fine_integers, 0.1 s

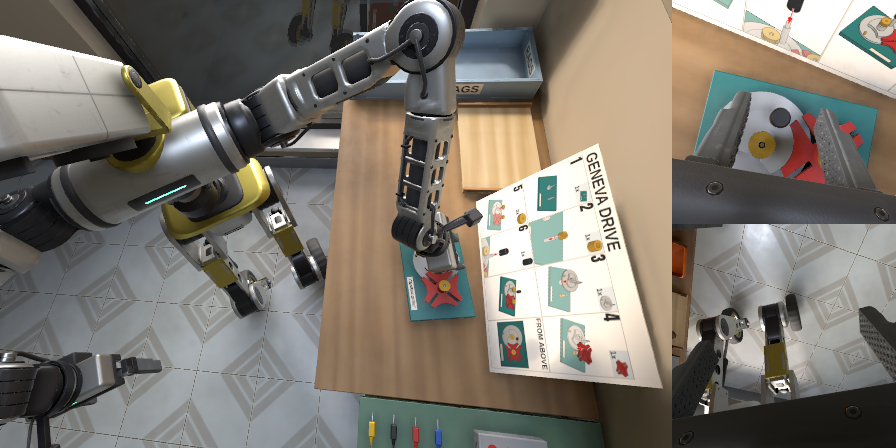R 344 -211 235, 0 0 -100, 0 -100 0, 110. L 380 466 118, 18 51 -84, 94 -35 -1, 51. Base. Camera 497 197 824, -39 8 -92, 42 90 -10
34395,-21136,23461,-31408,9,8,11000,37975,46550,11777,-22484,-15536,-6553,5053,0,0,0

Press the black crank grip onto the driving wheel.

34376,-21115,23486,-31411,10,-2,11000,37090,45787,15578,-22506,-15537,-6528,5053,-2,2,4
